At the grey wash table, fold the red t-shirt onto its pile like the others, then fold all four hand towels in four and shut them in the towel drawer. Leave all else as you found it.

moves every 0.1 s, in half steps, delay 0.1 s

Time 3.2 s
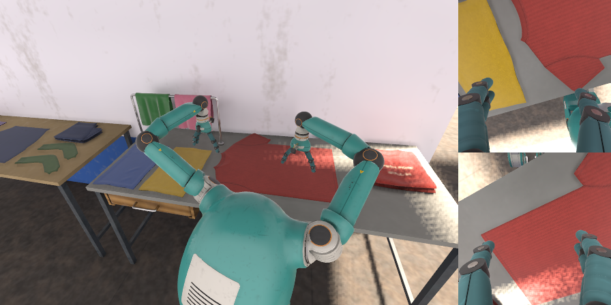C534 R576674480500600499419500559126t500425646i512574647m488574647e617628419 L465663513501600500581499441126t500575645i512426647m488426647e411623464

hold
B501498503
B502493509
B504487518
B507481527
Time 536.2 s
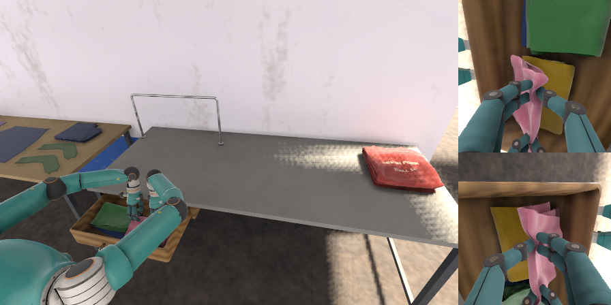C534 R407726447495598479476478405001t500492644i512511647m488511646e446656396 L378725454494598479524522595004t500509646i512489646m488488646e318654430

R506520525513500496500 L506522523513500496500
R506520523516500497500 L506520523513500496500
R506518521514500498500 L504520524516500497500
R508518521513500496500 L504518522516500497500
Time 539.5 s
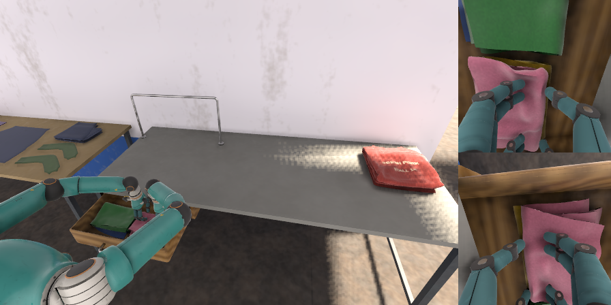C534 R410735460504599513476514404034t500474646i512525647m488525647e450658394 L381735466504599514524486596036t500527645i512474647m488474647e313655431

R501498508516500497500i500503500m500503500 L501500508514500498500m500497500
R504498510518500497500 L504498510517500495500
R502498512519500495500 L504498511519500495500
R502496510519500495500 L504496511519500495500
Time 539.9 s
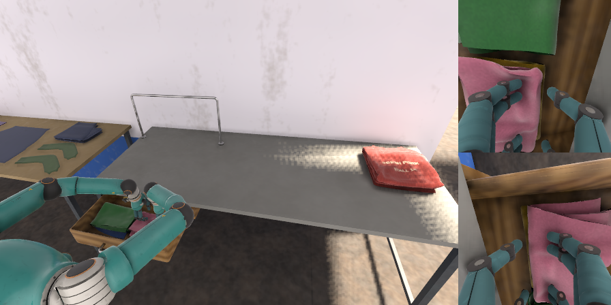C534 R410734462507597525476526406039t500471646i512528647m488528647e453658392 L382734469506597525523474594040t500529645i512472647m488472647e310654432

R501494508518500497500 L502494510520500497500
R503486504512500498500 L501486504512500498500
R500476500 L500476500
R498462498498500500500 L500462498498500500500e495472505
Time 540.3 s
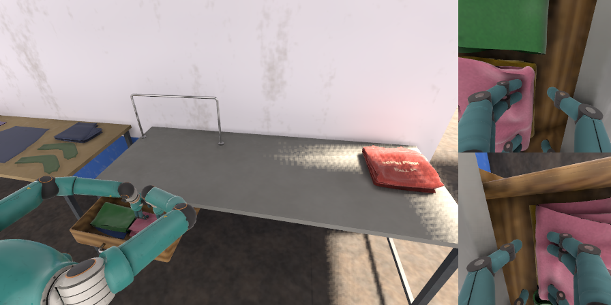C534 R411731463508594534477535409039t500471646i512528647m488528647e455657391 L382731470508594534523465591040t500529645i512472647m488472647e308652432

R499456496494500501500e503468504 L497456496494500501500e497466505
R499458492490500502500 L498456490490500502500e496472503
R495464485486500502500 L497464484487500504500
R494472475483500505500 L494472477483500505500
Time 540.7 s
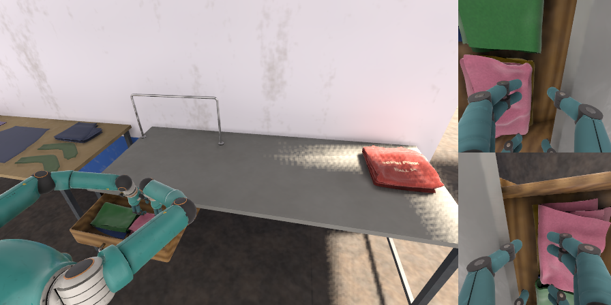C534 R410722461507596527477528407039t500471646i512528647m488528647e456651392 L382722467507596527523472593040t500529645i512472647m488472647e308646433

R493472469483500505500 L493474469480500503500
R492480467482500503500 L492480467482500503500
R492486467482500503500 L492486467485500505500
R493490469485500505500 L493488469485500505500
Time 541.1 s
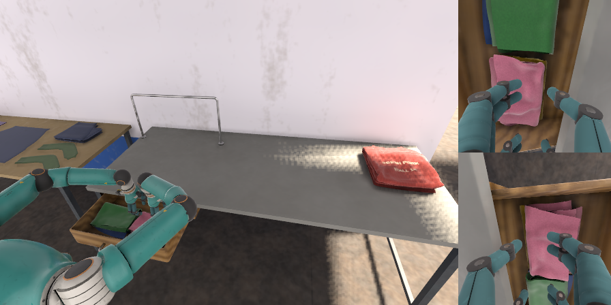C534 R408717453504599514476515404039t500471646i512528647m488528647e456648391 L380718460504599514524485596040t500529645i512472647m488472647e306644433

R493492473489500504500 L493492471487500504500
R494496479490500502500 L494496479490500502500
R496498487494500501500 L498498486494500501500
R497500494496500501500
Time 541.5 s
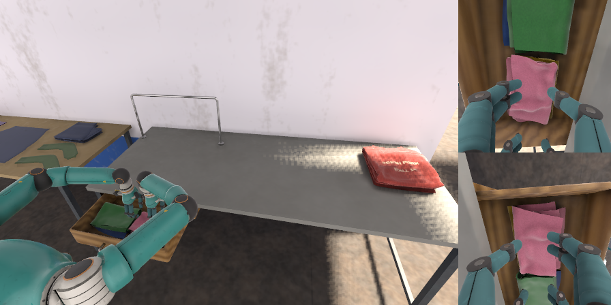C534 R407716448502600507476508403039t500471646i512528647m488528647e457648391 L379716455502600507524493597040t500529645i512472647m488472647e306643433

hold
L500500500
hold
Rt500501500i500499500m500499500
R500502498 L500502500
R501506494t500503500i500497500m500497500 L500506500
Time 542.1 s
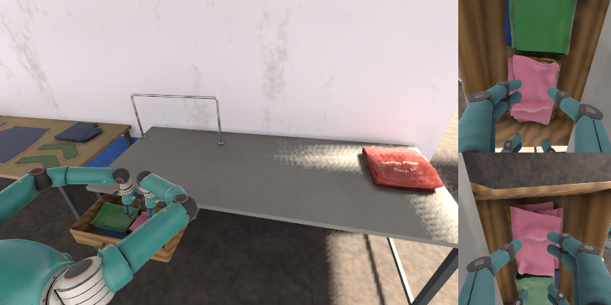C534 R407717448502600506476507403038t500472646i512527647m488527647e457648391 L379717455502600507524493597040t500529645i512472647m488472647e306643433

R500510490498500500500t500504499i500497499m500497499 L500514498498500500500
R502514486t500503500i500497500m500497500 L502518498496500501500
R501520482496500501500t500502500 L502522500496500501500
R501524480494500501500t500505499i500496499m500496499 L502526500496500501500
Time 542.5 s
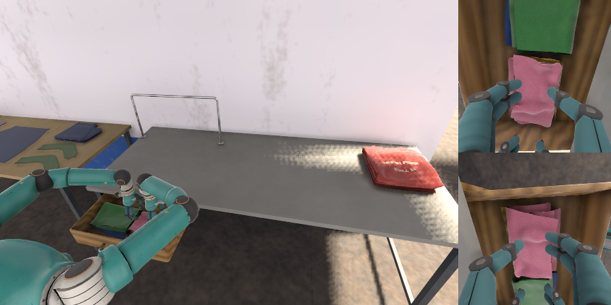C534 R407720444502600504476504403031t500475645i512524647m488524647e458650390 L379721455501600504524496597040t500529645i512472647m488472647e307646433

R501524482494500503500t500505500i500495500m500495500 L502530498494500501500
R501526484496500503500i500492500m500495500 L500530498494500501500
R502526486496500501500t500504501i500497501 L502528498
R500526490496500501500t500504500i500496500m500496500 L502528498498500500500
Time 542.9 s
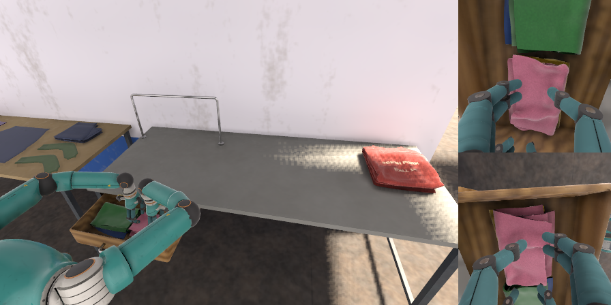C534 R407725441500600501476501403021t500480645i512518647m488519646e459653389 L379727454501600501524499597040t500529645i512472647m488472647e309650432

R499528492t500505500i500495500m500495500 L500528498498500500500
R499530492t500505500 L500528498
R499530494t500505500i500495500m500495500 L502528498
R499530494t500504500i500496500m500495500e496508501 L502528498
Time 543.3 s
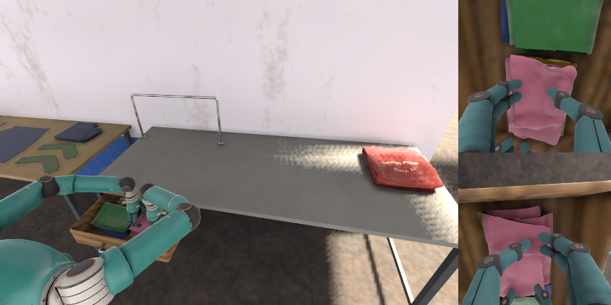C534 R407733439500600500476500403009t500487645i512513647m488514647e459656388 L379734454500600500524500597040t500529645i512472647m488472647e310654432

R499526496t500502500i500499500m500499500 L500524500
R500520498t500505498i500496499m500496499 L500520500
R500516498t500501500i500499500m500499500 L500514500
R500510500t500504499i500496499m500496499 L502508500
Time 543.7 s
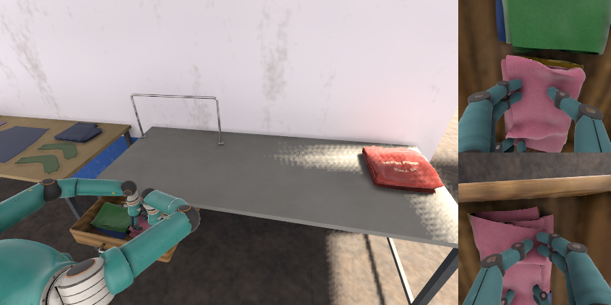C534 R407736439500600500476500403003t500490645i512510646m488511646e458658388 L379737454500600500524500597040t500529645i512472647m488472647e311656431

Rt500499501i500500501m500499500
hold
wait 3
R500502500 L500502500
hold
